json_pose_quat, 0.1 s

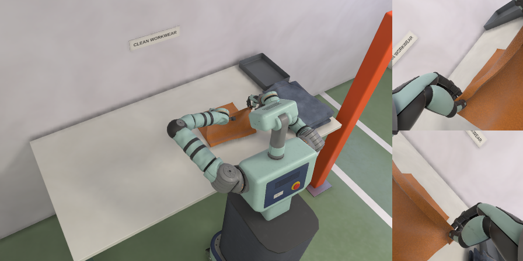R 524 -241 146, 18 0 -98, 98 3 18, 0, tips 14 35 102, 18 49 105, 4 47 104. L 538 6 145, 18 -3 -98, -97 17 -18, 2, tips 14 -36 102, 18 -50 105, 4 -50 105. Base. Camera -558 770 1554, 57 -34 -75, -49 -87 3
{"right": {"position": [0.524, -0.241, 0.146], "rotation": [0.063, 0.693, 0.715, 0.063], "gripper": 0.000, "thumb": [0.014, 0.035, 0.102], "index": [0.018, 0.049, 0.105], "middle": [0.004, 0.047, 0.104]}, "left": {"position": [0.538, 0.006, 0.145], "rotation": [0.057, -0.642, 0.762, -0.069], "gripper": 0.002, "thumb": [0.014, -0.036, 0.102], "index": [0.018, -0.050, 0.105], "middle": [0.004, -0.050, 0.105]}, "base": [0.000, 0.000, 0.000]}

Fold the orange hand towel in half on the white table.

{"right": {"position": [0.531, -0.241, 0.139], "rotation": [0.061, 0.693, 0.716, 0.059], "thumb": [0.015, 0.047, 0.098], "index": [0.017, 0.038, 0.100], "middle": [0.004, 0.043, 0.102]}, "left": {"position": [0.545, 0.006, 0.139], "rotation": [0.053, -0.642, 0.762, -0.067], "gripper": 0.000, "thumb": [0.015, -0.046, 0.098], "index": [0.017, -0.039, 0.100], "middle": [0.003, -0.045, 0.102]}}
